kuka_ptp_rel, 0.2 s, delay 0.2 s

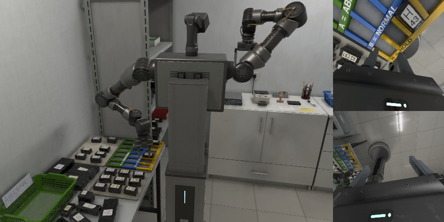R joints -17 136 55 132 -73 50 170, 339 -307 1388, 0 0 -100, 0 -100 0, 110. L joints 32 53 -121 131 -20 -70 -32, 89 283 836, -1 0 -100, 36 -93 0, 52. Torso joints 906. Base. Camera -1336 -99 1729, 91 15 -37, 16 -99 -1

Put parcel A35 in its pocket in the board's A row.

R: PTP_REL {A1 0.01, A2 0.06, A3 0.03, A4 -0.04, A5 0.01, A6 0.05, A7 0.02}
L: PTP_REL {A1 -10.42, A2 -0.66, A3 3.20, A4 -0.16, A5 23.71, A6 1.03, A7 -18.43}
